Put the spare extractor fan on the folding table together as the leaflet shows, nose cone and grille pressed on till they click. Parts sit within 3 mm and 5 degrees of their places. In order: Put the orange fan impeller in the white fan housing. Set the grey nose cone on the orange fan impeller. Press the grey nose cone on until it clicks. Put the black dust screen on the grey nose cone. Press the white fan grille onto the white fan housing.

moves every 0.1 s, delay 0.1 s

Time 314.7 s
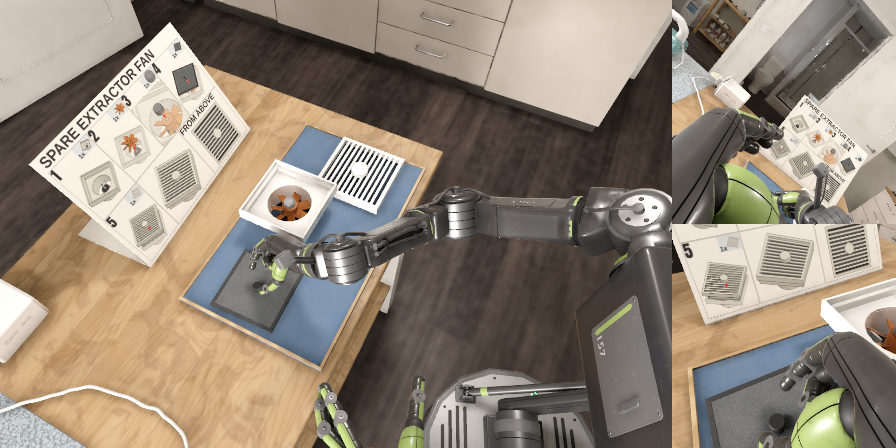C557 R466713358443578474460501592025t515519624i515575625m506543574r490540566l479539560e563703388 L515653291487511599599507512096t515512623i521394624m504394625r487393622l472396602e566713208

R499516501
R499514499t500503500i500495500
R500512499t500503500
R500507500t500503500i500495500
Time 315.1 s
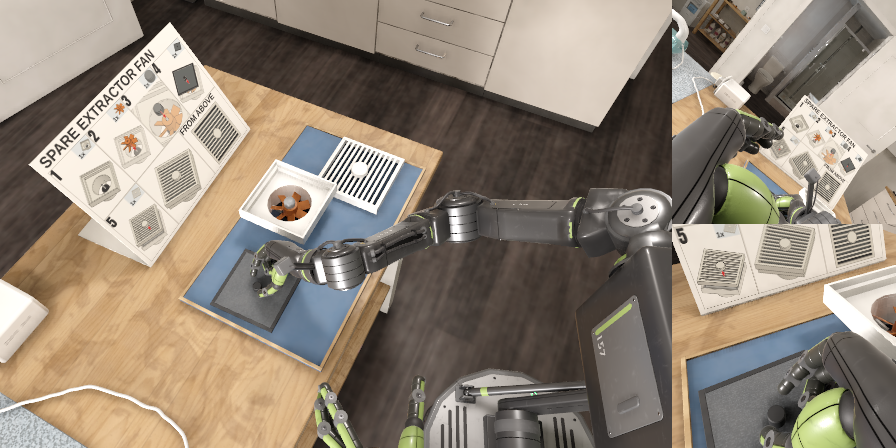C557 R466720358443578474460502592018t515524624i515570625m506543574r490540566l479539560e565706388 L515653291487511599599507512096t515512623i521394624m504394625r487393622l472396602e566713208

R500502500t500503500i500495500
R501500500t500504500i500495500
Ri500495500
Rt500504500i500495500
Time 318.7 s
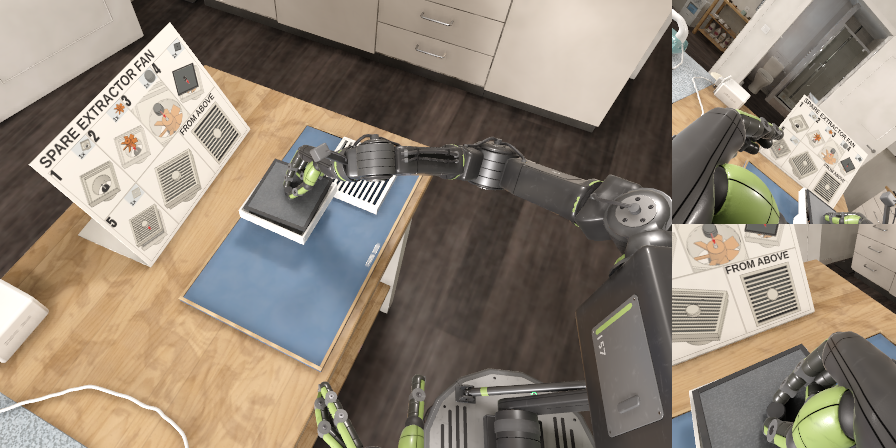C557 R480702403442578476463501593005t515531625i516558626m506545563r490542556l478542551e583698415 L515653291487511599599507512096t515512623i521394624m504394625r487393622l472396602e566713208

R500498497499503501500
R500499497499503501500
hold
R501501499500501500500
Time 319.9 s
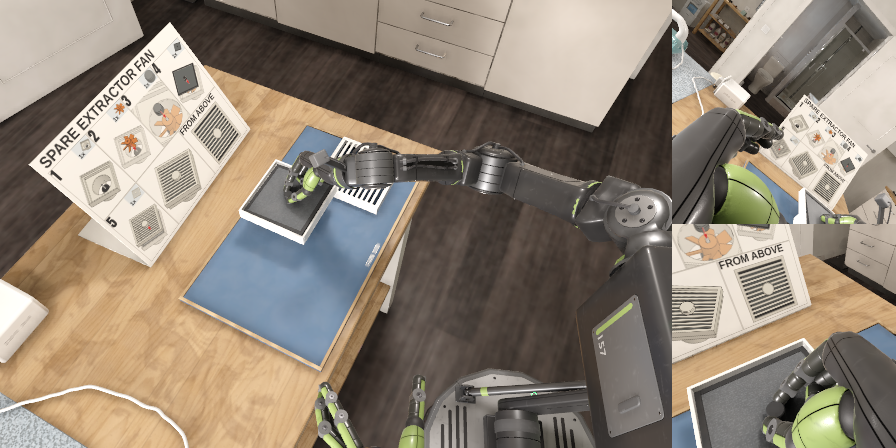C557 R480705402440577477467502594005t516532624i516559626m506545563r490543556l478542551e582699413 L515653291487511599599507512096t515512623i521394624m504394625r487393622l472396602e566713208

hold
R501500500
R501497500
R501493500
R501489499
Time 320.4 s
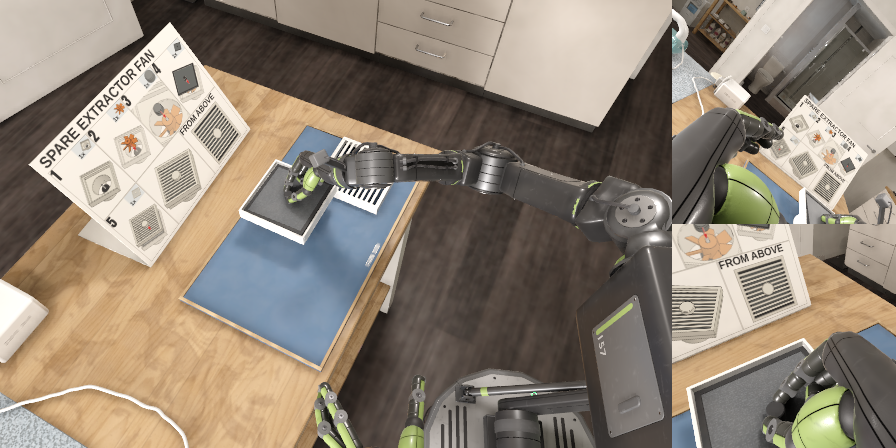C557 R480705402441577477467502594005t516532624i516559626m506545563r490543556l478542551e582699413 L515653291487511599599507512096t515512623i521394624m504394625r487393622l472396602e566713208

R501489499
R501492500
R501495500
hold
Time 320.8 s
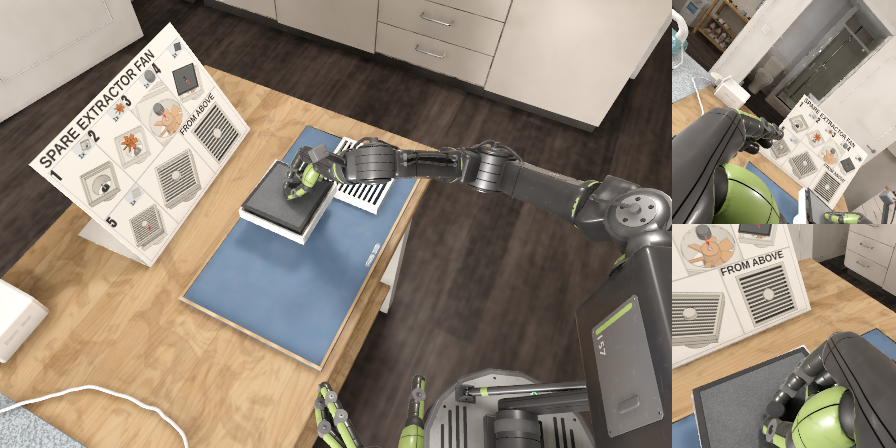C557 R480701402440577477467502594005t516532624i516559626m506545563r490543556l478542551e581698413 L515653291487511599599507512096t515512623i521394624m504394625r487393622l472396602e566713208

hold
hold
R501500499502499501500
R501500499504499502500
R502501499504499502500
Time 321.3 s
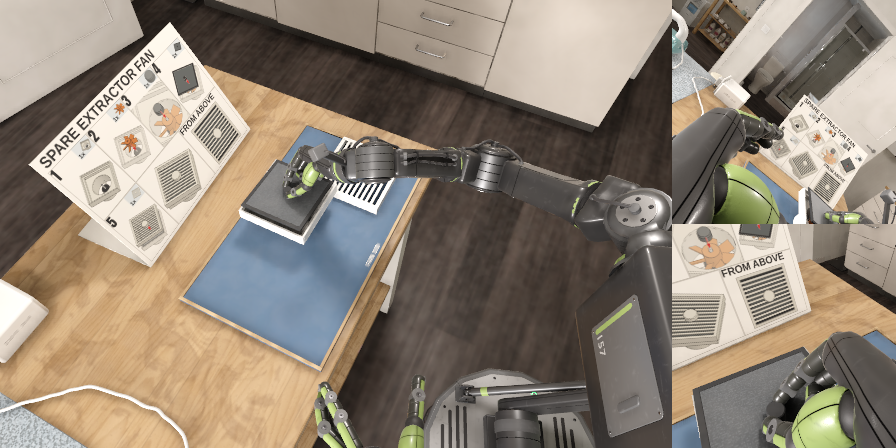C557 R480701402440577478466501594005t516532624i516559626m506545563r490543556l478542551e581698413 L515653291487511599599507512096t515512623i521394624m504394625r487393622l472396602e566713208

R502502500503499501500
R501503500
R500503499
R501503499
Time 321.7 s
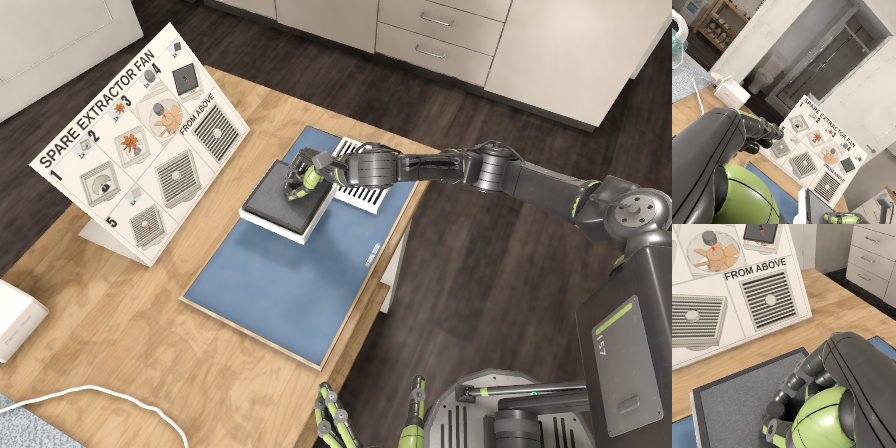C557 R480702402439577480465496594005t516532624i516559626m506545563r490543556l478542551e583699414 L515653291487511599599507512096t515512623i521394624m504394625r487393622l472396602e566713208

R501503499
R501504499
R501504499
R501504500
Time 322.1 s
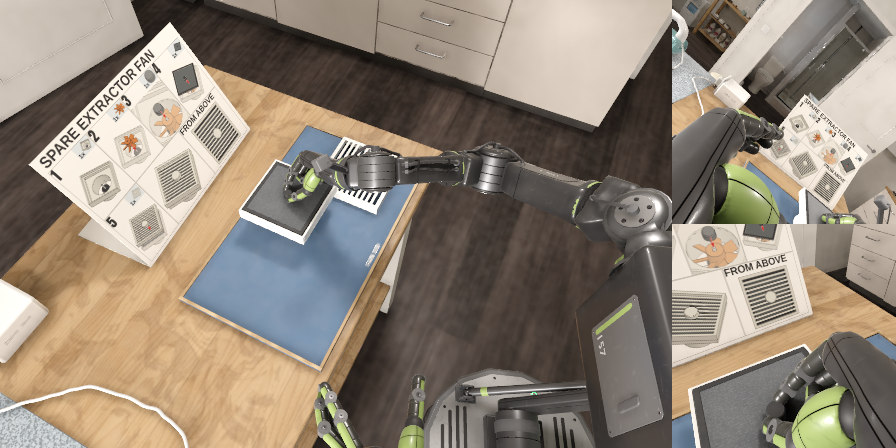C557 R480704402439577480465496594005t516532624i516559626m506545563r490543556l478542551e583700414 L515653291487511599599507512096t515512623i521394624m504394625r487393622l472396602e566713208

R501502500t501514496
R501500499
hold
R501500499
hold
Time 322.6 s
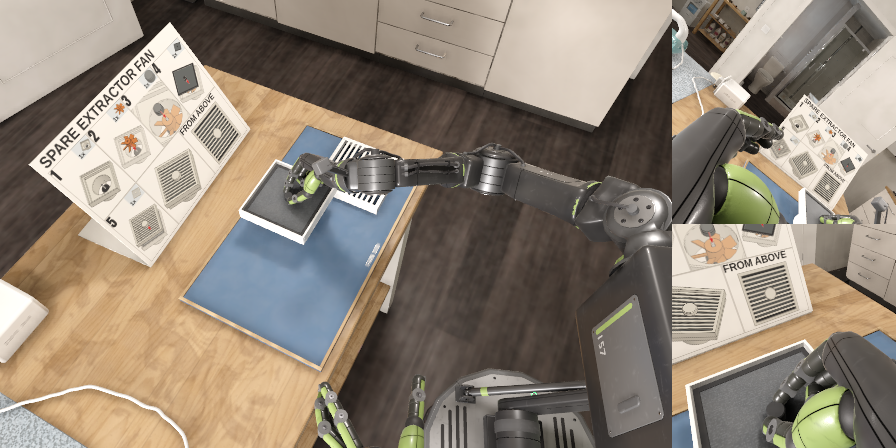C557 R480706402439577480465496594005t516532624i516559626m506545563r490543556l478542551e584701413 L515653291487511599599507512096t515512623i521394624m504394625r487393622l472396602e566713208

Rt501511497i502488496
R501499500t500504499i500496499
R501498500t500499500i500501500
Rt500497500i500503500
R501496499t500495500i500505500
R501491500t500483500i500519499m500499505r500498503l500499503e498494503
R502485501500499500500t499478500i499524499m500499504r500497504
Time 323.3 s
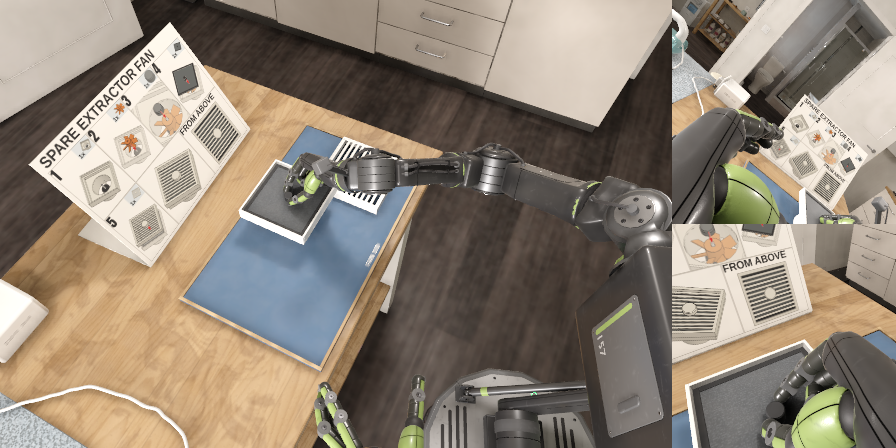C557 R480705402439577480465497594010t516528624i516562626m506545563r490543556l478542551e583700413 L515653291487511599599507512096t515512623i521394624m504394625r487393622l472396602e566713208

R509483507499495501500t499484500m500499508r500498506l501498506
R518485514498491501500i500508500m500499507l500499503
R530493523498489501500t500499500i500502500m500500506
R540501530498489502500r500500502l500500502
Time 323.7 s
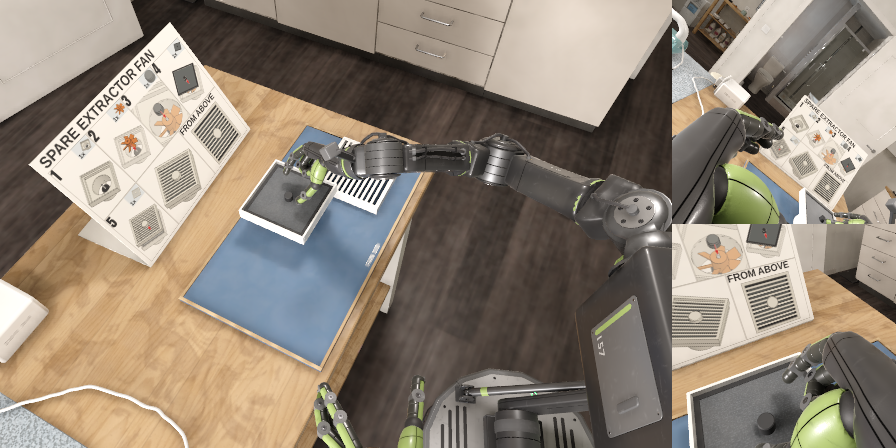C557 R483700405440576475459497591040t515509625i515585625m506543571r490540562l478540556e588697419 L515653291487511599599507512096t515512623i521394624m504394625r487393622l472396602e566713208

R544506533498490502500r500500502
R543508532498490501500m500500501r500500502
R537507527498491501500r500500502l501500502
R529505521498492501500e544446515
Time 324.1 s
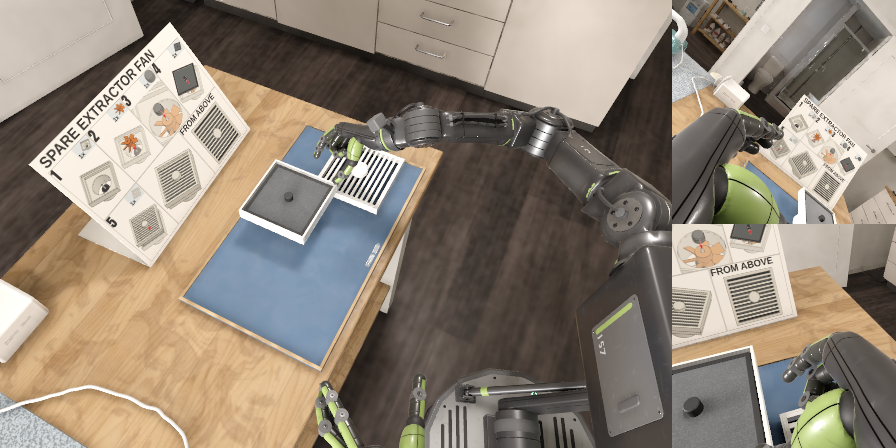C557 R501702418444574464445499584041t515509625i515585625m506544574r490540564l478539558e614688431 L515653291487511599599507512096t515512623i521394624m504394625r487393622l472396602e566713208

R525504517499493501500
R524505516499493501500e520415502
R524508515498491501500e509427495
R521509516498491501500e502452493
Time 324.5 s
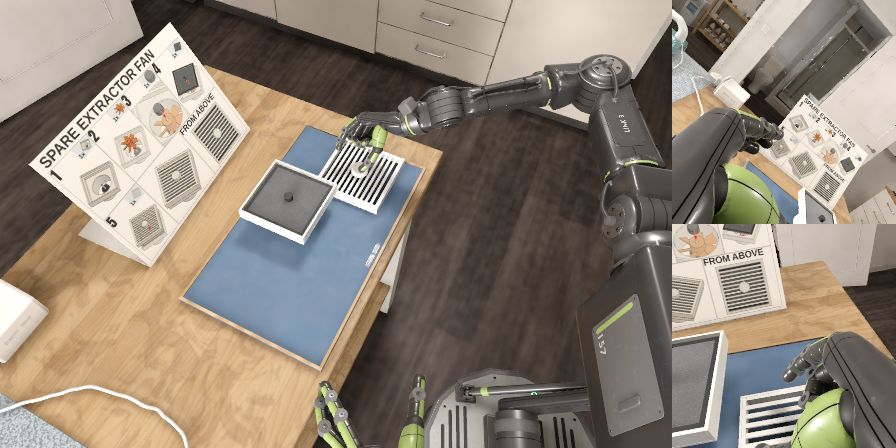C557 R513706426448573456436500577040t515509625i515585625m506544574r490540566l479539559e629658436 L515653291487511599599507512096t515512623i521394624m504394625r487393622l472396602e566714208

R513510512500494501500e501486498
R505511505500496501500
R502505501
R501501499
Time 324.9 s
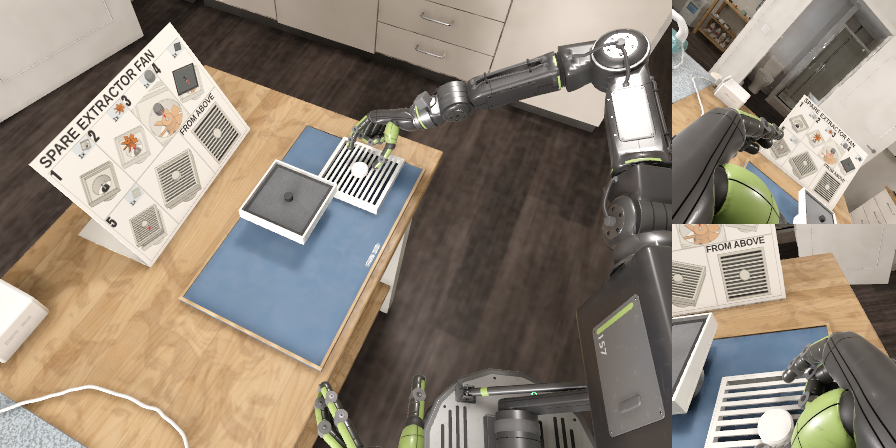C557 R518710431451571449428501570040t515509625i515585625m506544574r490540566l479539559e630649435 L515653291487511598599507512096t515512623i521394624m504394625r487393622l472396602e566713208

hold
hold
hold
R500505497500500499500t500504500i500495500
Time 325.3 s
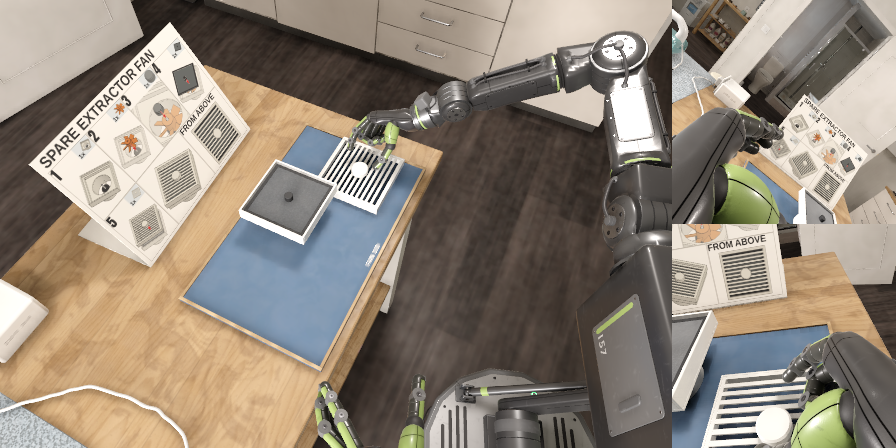C557 R518711431452571449428501569040t515509625i515585625m506544574r490540566l479539559e630649435 L515653291487511599599507512096t515512623i521394624m504394625r487393622l472396602e566713208

R498511495499500498500
R498514494i500495500
R498513495t500503500i500495500
R499509496t500503500i500495500
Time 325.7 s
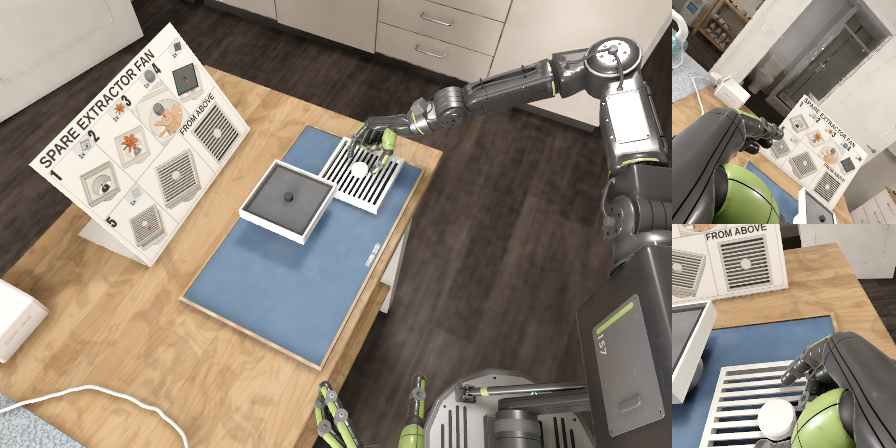C557 R518715430453571448428503569035t515512625i515580625m506544574r490540566l479539559e629653435 L515653291487511598599507512096t515512623i521394624m504394625r487393622l472396602e566713208

R500506498t500503500i500495500
Rt500504500i500495500
Rt500504500i500495500
Rt500504500i499500500
